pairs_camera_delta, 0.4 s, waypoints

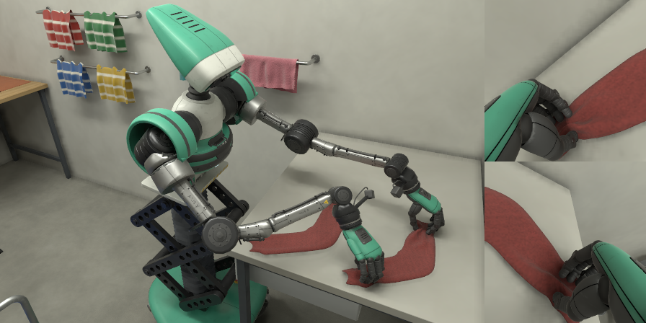R 335 296 994, 5 87 48, 54 39 -75, 23, tips 15 30 124, 21 67 125, 4 69 125, -13 68 122, -28 70 110. L 558 207 1133, 6 87 50, -88 -18 43, 22, tips 15 -30 123, 21 -65 125, 4 -68 125, -12 -67 122, -28 -69 110. Base. Camera 976, -4 -87 -50

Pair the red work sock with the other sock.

R: position x=+0 y=+3 z=+2 rotation rx=+0.1 ry=-0.2 rz=+0.3 grip=+17 thumb thumb_x=+0 thumb_y=-11 thumb_z=+1 index index_x=+1 index_y=+5 index_z=+1 middle middle_x=+0 middle_y=+4 middle_z=+1 ring ring_x=+0 ring_y=+3 ring_z=+0 little little_x=+0 little_y=+4 little_z=+0 | L: position x=+1 y=+4 z=+3 rotation rx=+0.3 ry=-0.3 rz=+0.4 grip=+18 thumb thumb_x=-1 thumb_y=+11 thumb_z=+1 index index_x=+0 index_y=-9 index_z=+1 middle middle_x=+0 middle_y=-4 middle_z=+1 ring ring_x=+0 ring_y=-3 ring_z=+0 little little_x=+0 little_y=-4 little_z=+0 | base forward=+0 left=+0 turn_left=+0.0
